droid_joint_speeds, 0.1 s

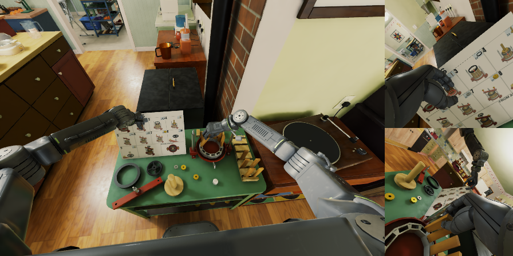R joints 40 35 -52 68 106 -59 -90, 538 -131 177, 14 28 -95, -1 96 28, 5, tips 13 30 104, 20 48 105, 6 48 105, -8 35 48, -18 35 43. L joints 63 43 -83 87 39 -53 63, 612 208 227, 1 -5 -100, -100 -6 -1, 20, tips 12 -23 105, 20 -55 106, 5 -56 105, -8 -33 56, -18 -33 50. Torso joints 864. Base. Head -6 52. Camera 130 -7 787, 62 -6 -79, -10 -99 0

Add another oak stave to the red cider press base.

[-0.02, -0.05, 0.01, -0.10, 0.00, 0.00, -0.08, 1.00, 0.000, 0.000, 0.000, 0.000, 0.000, 0.000, 0.000, 0.000, 0.000, 0.000, 0.000, 0.000, 0.000, 0.000, 0.000, 0.00, 0.00, 0.00, 0.00, 0.00, 0.00, 0.00, 0.75, 0.000, 0.000, 0.000, 0.000, 0.000, 0.000, 0.000, 0.000, 0.000, 0.000, 0.000, 0.000, 0.000, 0.000, 0.000, 0.000, 0.000, 0.000, 0.00, 0.00, 0.00]
